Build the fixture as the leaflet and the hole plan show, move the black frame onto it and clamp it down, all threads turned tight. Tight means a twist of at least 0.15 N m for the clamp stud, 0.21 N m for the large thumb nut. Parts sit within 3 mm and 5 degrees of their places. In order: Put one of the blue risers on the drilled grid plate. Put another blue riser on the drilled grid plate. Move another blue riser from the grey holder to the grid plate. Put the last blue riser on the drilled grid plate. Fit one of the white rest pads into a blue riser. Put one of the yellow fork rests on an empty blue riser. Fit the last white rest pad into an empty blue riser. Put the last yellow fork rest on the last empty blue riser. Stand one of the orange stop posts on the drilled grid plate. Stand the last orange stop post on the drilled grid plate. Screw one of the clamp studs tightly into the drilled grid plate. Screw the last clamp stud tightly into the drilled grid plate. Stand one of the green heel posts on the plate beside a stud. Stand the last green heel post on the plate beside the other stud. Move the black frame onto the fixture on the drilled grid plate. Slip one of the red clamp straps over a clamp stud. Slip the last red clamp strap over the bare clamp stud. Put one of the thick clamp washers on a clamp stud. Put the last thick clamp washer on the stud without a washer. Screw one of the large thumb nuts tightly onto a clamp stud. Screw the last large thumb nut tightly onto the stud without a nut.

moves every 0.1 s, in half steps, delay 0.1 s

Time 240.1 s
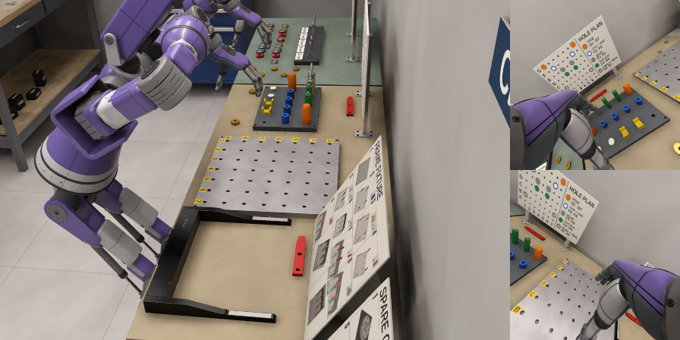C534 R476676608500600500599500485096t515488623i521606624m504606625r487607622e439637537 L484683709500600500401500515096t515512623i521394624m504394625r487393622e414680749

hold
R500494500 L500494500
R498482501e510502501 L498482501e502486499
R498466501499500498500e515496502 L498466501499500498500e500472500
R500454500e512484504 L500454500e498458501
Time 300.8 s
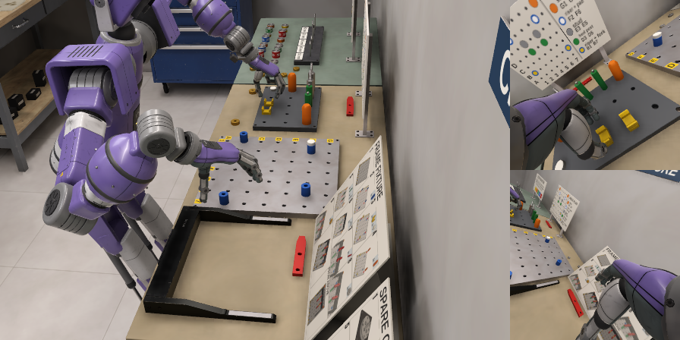C534 R474676492516598508588483543096t515488623i521606624m504606625r487607622e392681483 L498726701500600499401500515043t515482624i524424625m506424625r490460566e420629723

hold
hold
Le490512504
Le483520506
Le483522506
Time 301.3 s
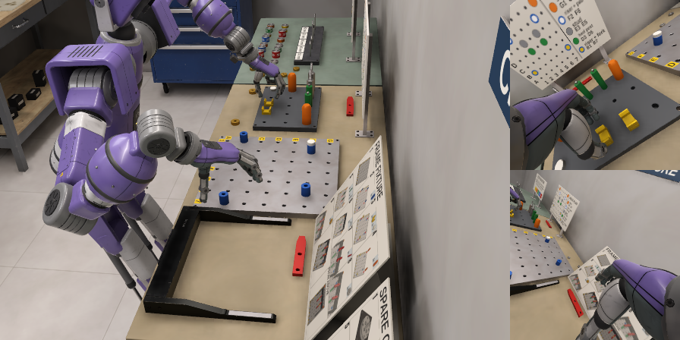C534 R474676492515598508588483543096t515488623i521606624m504606625r487607622e392681482 L498726701500600500401500515043t515482624i524424625m506424625r490460566e419630724

Le484520505
L500500500e484520505
Le486520504
Le488518503
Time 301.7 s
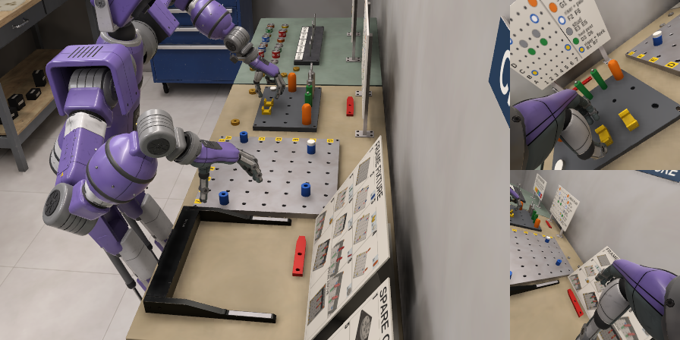C534 R474676492516598508588483543096t515488623i521606624m504606625r487607622e392681482 L498726701500600500401500515043t515482624i524424625m506424625r490460566e416635725

Le488520503
Le488518503
Le489520502
Le489520502
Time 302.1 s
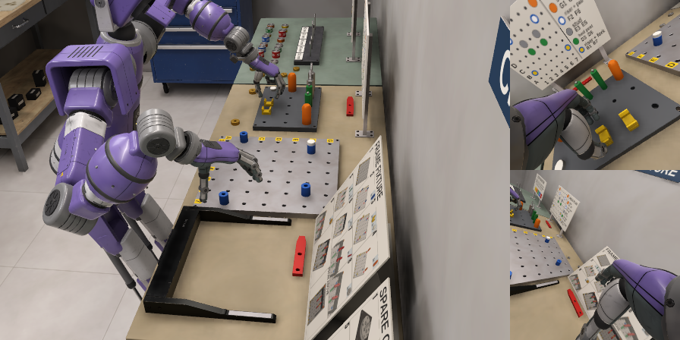C534 R474676492516598508588483543096t515488623i521606624m504606625r487607622e392681482 L498726701500600500401500515043t515482624i524424625m506424625r490460566e413639725

Le491520501
Le491518501
Le487522501
Le487520501
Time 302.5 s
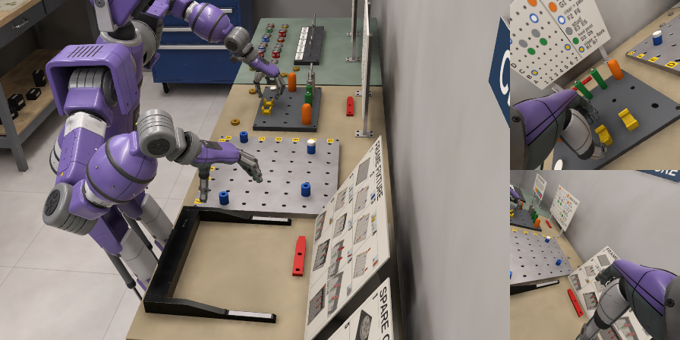C534 R474676492515599508588483543096t515488623i521606624m504606625r487607622e392681482 L498726701500600500401500515043t515482624i524424625m506424625r490460566e411643726

Le488524500
Le488526500
Le488528500
Le487528498
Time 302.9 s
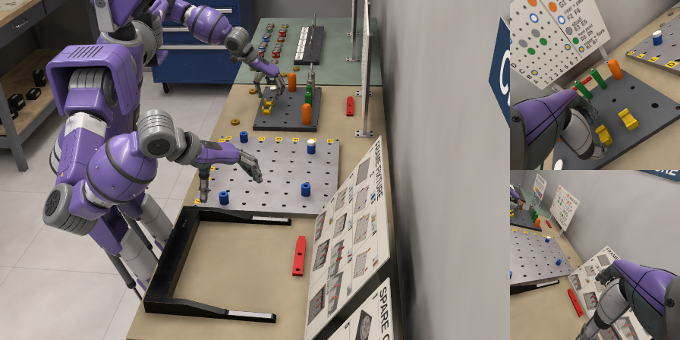C534 R474676492515599508588483543096t515488623i521606624m504606625r487607622e392681482 L498726701500600500401500515043t515482624i524424625m506424625r490460566e408649725

Re503504498 Le486532497
Le484536493
Le484540493
Le486540492
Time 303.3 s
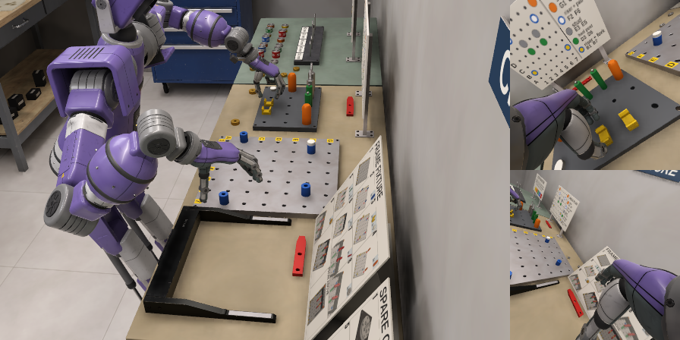C534 R474676492516598508588483543096t515488623i521606624m504606625r487607622e392681482 L498726701500600500401500515043t515482624i524424625m506424625r490460566e405656725

Le484550489
Le486556485
Le484560482
Le488564477
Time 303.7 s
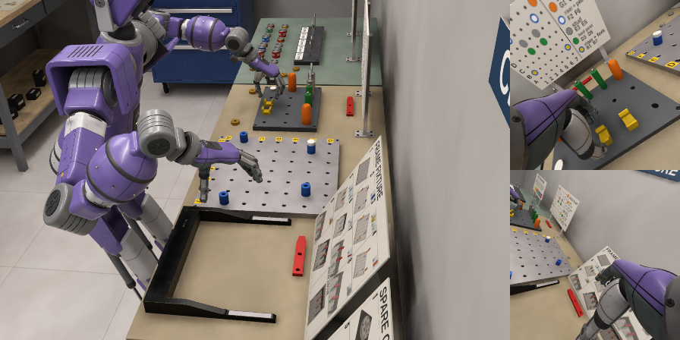C534 R474676492515599508588483543096t515488623i521606624m504606625r487607622e392681483 L498726701500600500401500515043t515482624i524424625m506424625r490460566e402666722

Le492564475
hold
Le499514494
hold
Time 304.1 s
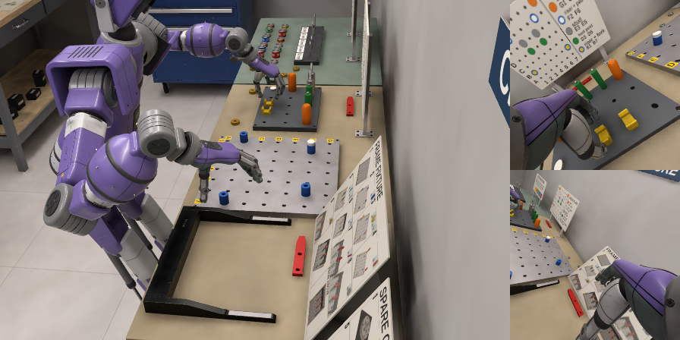C534 R474676492515599508588483543096t515488623i521606624m504606625r487607622e392681482 L498726701500600500401500515043t515482624i524424625m506424625r490460566e401678718

hold
L500504500
L500512500500498500500t500495500i500504500m500505500e500490504
L501522502502496499500e503472512
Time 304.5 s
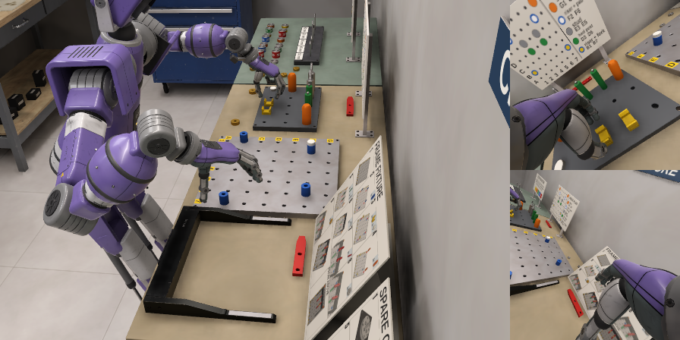C534 R474676492516598508588483543096t515488623i521606624m504606625r487607622e392681482 L498726701500600500401500515043t515482624i524424625m506424625r490460566e401678718

L499526506i500504500e511436526
L498528501t499496500i500504500m500505500e524412532
L501518494t499496500i500504500m500505500e527434521
Li500504500e515466509
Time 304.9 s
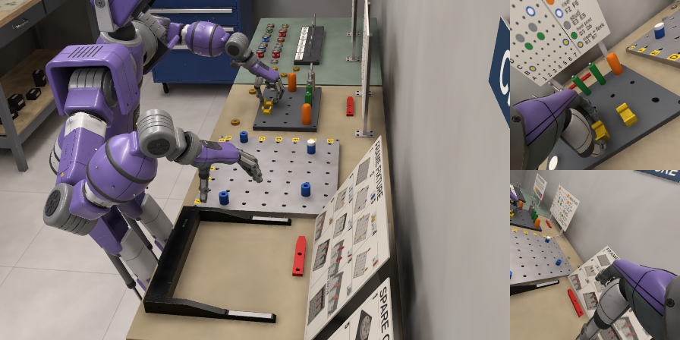C534 R474676492515598508588483543096t515488623i521606624m504606625r487607622e392681483 L497731701500600501401500514033t515477624i524429625m506429625r490460566e403666722

Lt500501500i500504500m500499500
Li500504500m500499500e504490502
Lt501494499i500501500m500503499
Lt501487497i499503499m500506498r500500497e507486503
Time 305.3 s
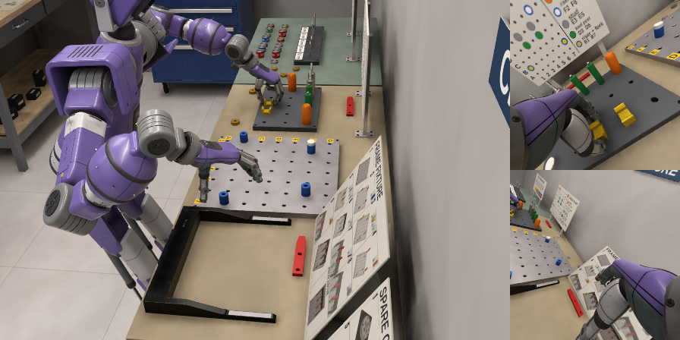C534 R474676492516598508588483543096t515488623i521606624m504606625r487607622e392681483 L498732701500600500401500514031t515477625i524432625m506431625r490460566e405661724

Lt502482496i499505498m500508498
Lt501485496i499506498r500500497e504490502
L500492500t501486497i499507498r500500497
L500484500e499486503
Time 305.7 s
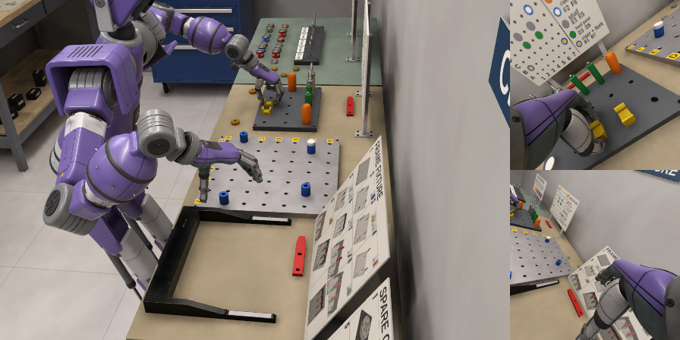C534 R474676492516598508588483543096t515488623i521606624m504606625r487607622e392681483 L498732701500600500401500514028t515474624i524432625m507432625r490460563e406659724

L500472500r500500497e497486502
L500462500498502501500e495482503
L498458497498510501500r500499497e495482503
L495462489500520500500
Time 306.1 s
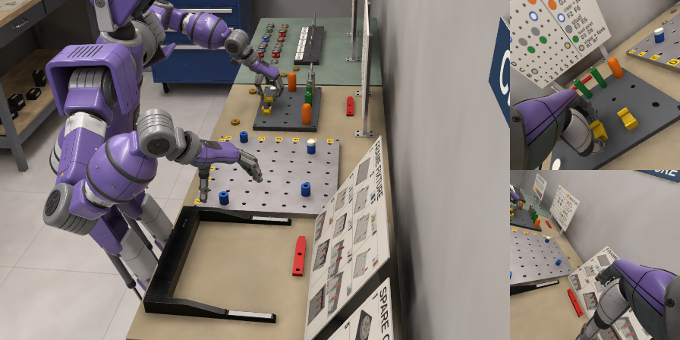C534 R474676492516598508588483543096t515488623i521606624m504606625r487607622e392681483 L498726701500600500401500514028t515475624i523432625m507432625r490459560e405656725

L490470473500528500500
L486478457500534500500r500499498
L482482448500538500500
L482482448500538500500
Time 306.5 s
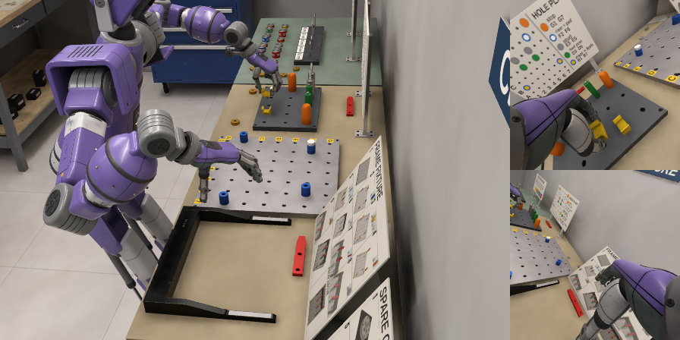C534 R474676492515598508588483543096t515488623i521606624m504606625r487607622e392681483 L496720695500600500406500533028t515475624i523432625m507432625r490458558e404654725

L480482444500538500500
L480482444498538501500e511502498
L481484446499536503500e514502501
L481486446500538500500e519498500
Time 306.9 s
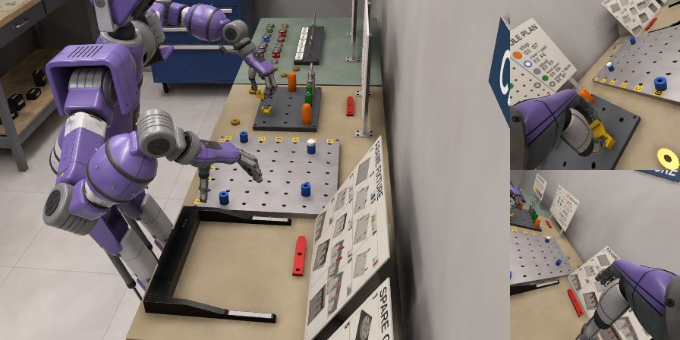C534 R474676492516598508588483543096t515488623i521606624m504606625r487607622e392681483 L491716683500600500419500559028t515475624i523432625m507432625r490458556e405653725

L482490448500538500500e522496501
L481492446498538501500
L481494446498536501500
L480496444500536500500
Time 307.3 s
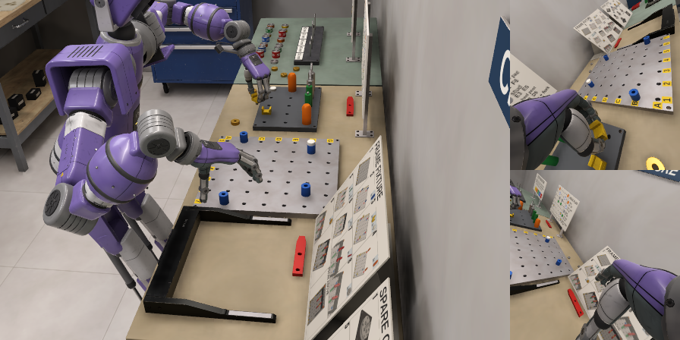C534 R474676492515599508588483543096t515488623i521606624m504606625r487607622e392681483 L487713671500600500439500579028t515475624i523432625m507432625r490458556e410652725

L480500444500538500500
L480502444498538501500
L480504444498538501500
L480506444500536500500
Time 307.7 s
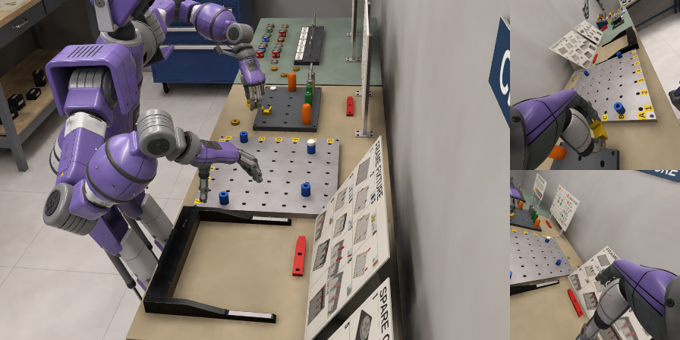C534 R474676492515598508588483543096t515488623i521606624m504606625r487607622e392681483 L483713659500600500464500593028t515475624i523432625m507432625r490458556e419649725

L479508443500538500500
L480508444500536500500
L482508448500536500500i500506499m499508497r500499499
L483510454498536501500
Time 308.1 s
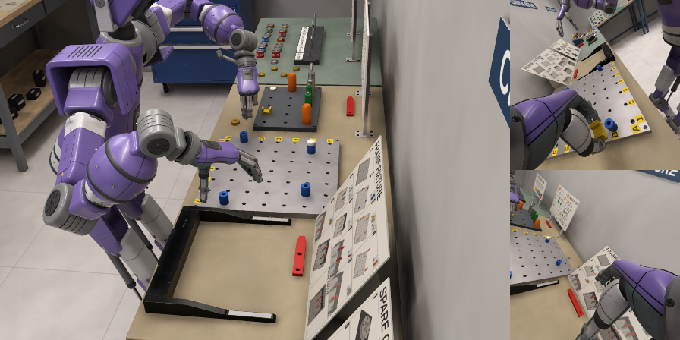C534 R474676492515599508588483543096t515488623i521606624m504606625r487607622e392681483 L479715647500600500492500600028t515475624i523432625m507432625r490458556e431646722

L489520467498530501500
L495528484500520500500
L498520497500510500500
hold
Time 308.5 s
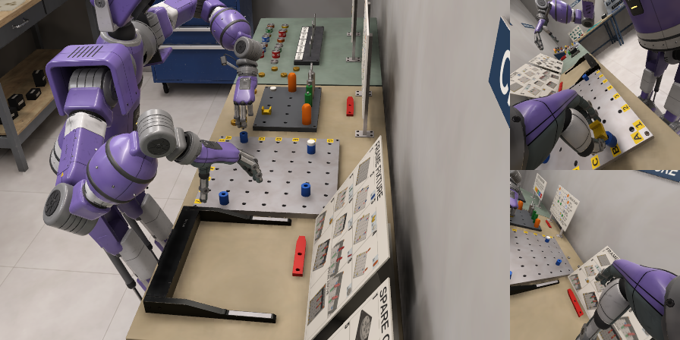C534 R474676492515599508588483543096t515488623i521606624m504606625r487607622e392681482 L476719639500600500514500599028t515475624i524432625m506432625r490457555e442645718

L500500500
hold
L500502500
L502506499
L502512499500502500500
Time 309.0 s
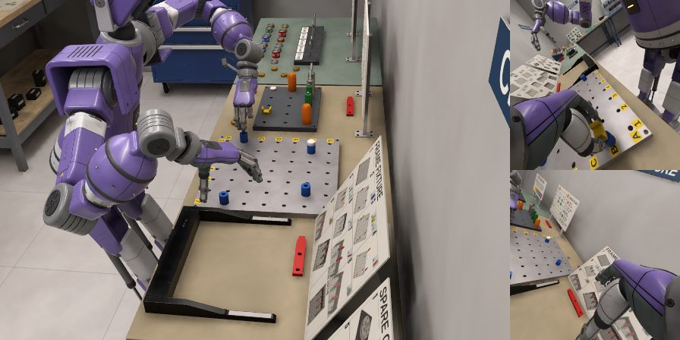C534 R474676492516598508588483543096t515488623i521606624m504606625r487607622e392681483 L476720639500600500515500599028t515475624i524432625m506432625r490457555e442645718

L502516499
L500516500
L500516500
L500516500
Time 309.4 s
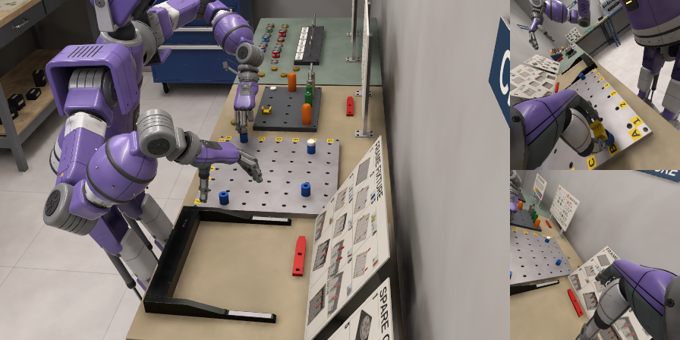C534 R474676492515598508588483543096t515488623i521606624m504606625r487607622e392681483 L476723639500600500516500599028t515475624i524432625m506432625r490457555e444646717

L500512500
hold
hold
Lt500493499i499503499m500504499
Lt500499500i500500501m500501500
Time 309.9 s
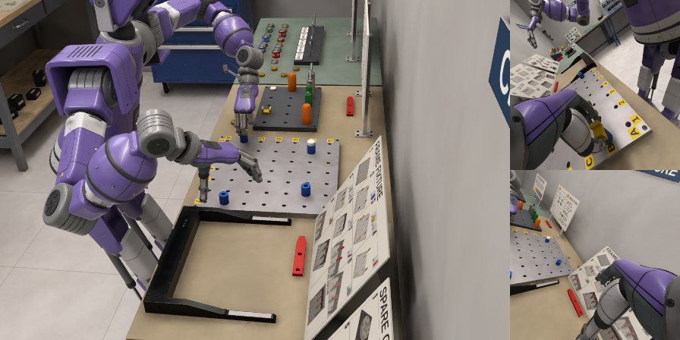C534 R474676492515598508588483543096t515488623i521606624m504606625r487607622e392681483 L476725639500600500516500599028t515475624i524433625m506433625r490457555e445646717

Lt500501500i500499500m500499500
Lt500501500i500498500m500498500
Lt500502500i500498500m500498500
Lt500502500i500497500m500497500
Lt500502500
Lr500501503
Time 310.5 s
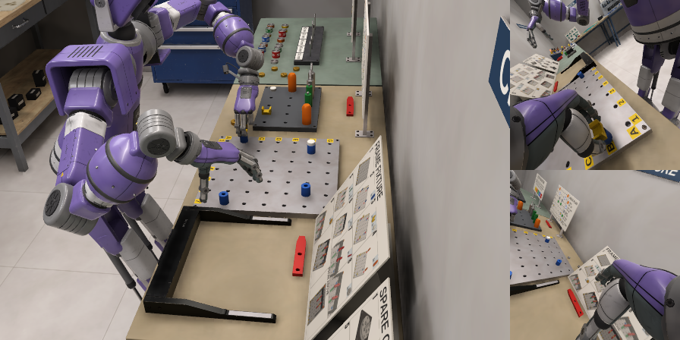C534 R474676492515598508588483543096t515488623i521606624m504606625r487607622e392681483 L476725639500600500516500599033t515478625i524430626m506430625r490457555e445646717

Li500499500m500499500r500501505
Lr500501506
Lr500501505
L500498500r500501505
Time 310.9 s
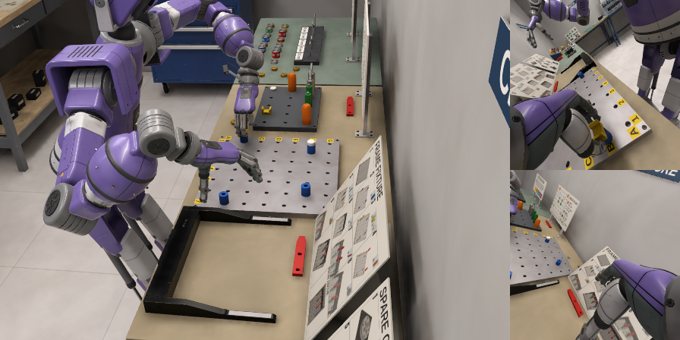C534 R474676492516598508588483543096t515488623i521606624m504606625r487607622e392681483 L476725639500600500516500599036t515479625i524428626m506428625r490458560e445646717

L500490500r500502504
L500474500r500501503
L502464508500496500500
L506464522500490500500
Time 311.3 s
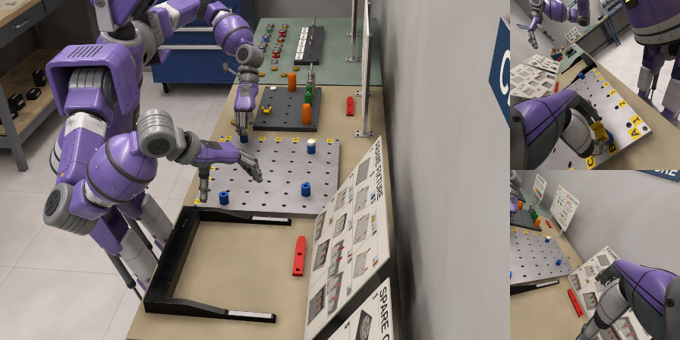C534 R474676492516598508588483543096t515488623i521606624m504606625r487607622e392681483 L476723639500600500516500599036t515479625i524428626m506428625r490460565e444646717

L512478547500486500500
L521496576500482500500
L527506594501478502500
L528510600501476502500
